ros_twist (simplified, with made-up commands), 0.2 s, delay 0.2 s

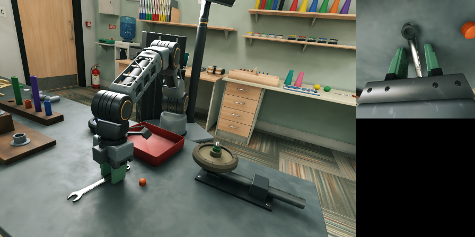R 458 -358 13, 0 -1 -100, 87 49 0, 34. Base. Camera 905 -419 366, -82 43 -38, 42 90 11

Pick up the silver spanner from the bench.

twist: {linear: {x: 0.000, y: 0.000, z: 0.000}, angular: {x: 0.00, y: 0.00, z: 0.00}}
gripper: {position: 0.000}
cmd_vel: {linear: {x: 0.000, y: 0.000}, angular: {z: 0.00}}
